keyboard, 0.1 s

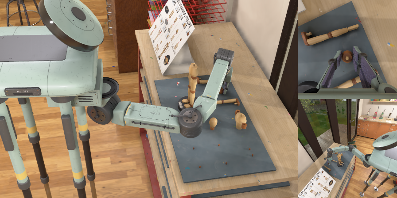R 354 1257 1514, 8 95 30, 96 0 -26, 31. Base. Camera 1293, 0 66 75, 100 -1 0

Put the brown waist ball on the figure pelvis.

> r7 x11
